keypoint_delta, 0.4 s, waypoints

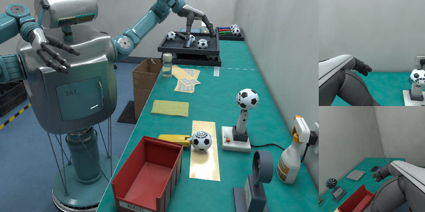R -266 238 686, 83 56 5, 4 3 -100, 96, tips 15 -12 123, 21 106 124, 4 106 125. L 170 247 1000, 20 87 -45, -94 4 -35, 96, tips 15 12 123, 21 -106 124, 4 -106 125. Camera 649, 0 51 86, 100 0 0

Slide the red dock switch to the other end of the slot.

R500500500 L544550455451527601462520483
